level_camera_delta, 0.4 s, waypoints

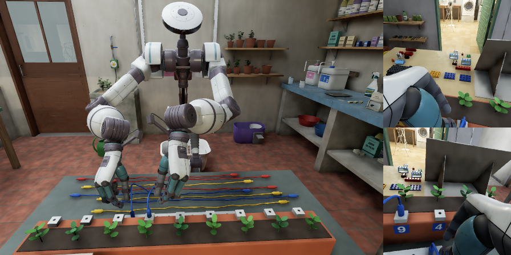R -235 489 521, 33 94 -12, -40 3 -92, 3, tips 21 41 153, 24 75 154, 8 54 93. L -92 415 463, -45 88 -16, -50 -10 86, 2, tips 21 -42 153, 24 -75 155, 9 -54 93. Base. Camera 602, 0 39 92, 100 0 0

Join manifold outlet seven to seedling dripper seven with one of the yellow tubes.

R454470523503487550500t500501500i499500500m500500500 L623466545507509460501t500500500i500501500m500500500 B500500500
